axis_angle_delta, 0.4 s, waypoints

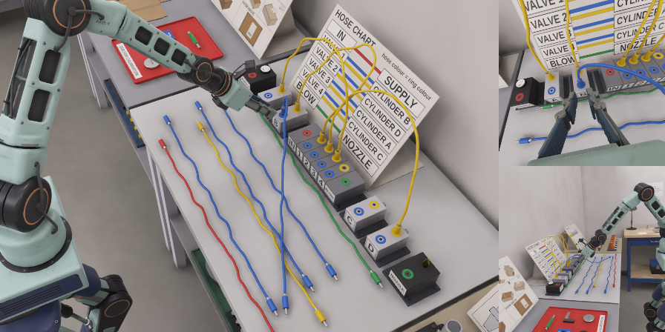R 666 186 99, 68 1 -74, 6 -100 4, 24. Base. Camera 149 -757 1121, 29 58 -76, 90 -44 0

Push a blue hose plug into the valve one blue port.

position: -4.4 -4.5 1.9; rotation: -0.49 0.74 0.45 17.2
base: 0.0 0.0 0.0
